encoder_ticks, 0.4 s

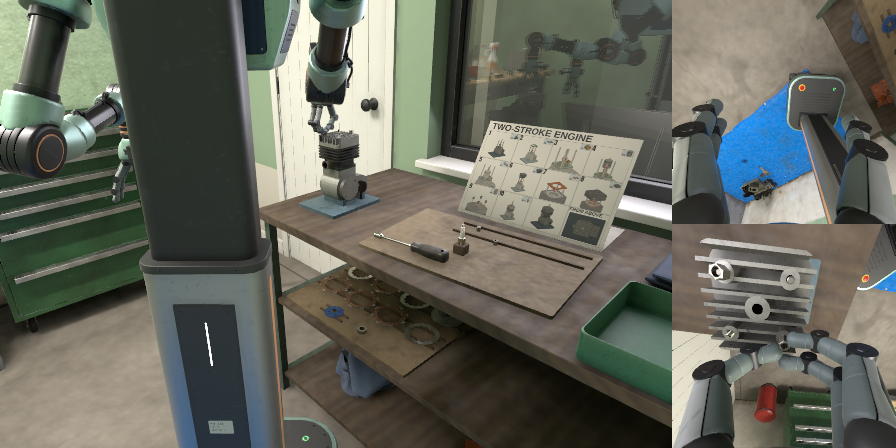R joints 42 -8 63 -7 -104 -140, 641 -179 239, 0 0 -100, -80 60 0, 0, tips 0 -10 129, 12 11 131, -12 2 127. L joints -30 13 134 12 -102 99, 277 255 171, 0 0 -100, 0 -100 0, 126, tips 0 75 145, 12 -74 147, -12 -74 147. Torso joints 877. Base. Camera -784 -250 540, 92 3 -40, 2 -100 -2
2522,1958,2770,1974,860,456,0,0,-10,129,12,11,131,-12,2,127,1710,2192,3573,2182,885,3175,126,0,75,145,12,-74,147,-12,-74,147,877,0,0,2048

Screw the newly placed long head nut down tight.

2525,1965,2767,1979,861,1083,0,0,4,120,12,-4,122,-12,-4,124,1709,2194,3574,2184,886,3176,126,0,75,145,12,-74,147,-12,-74,147,877,0,0,2048
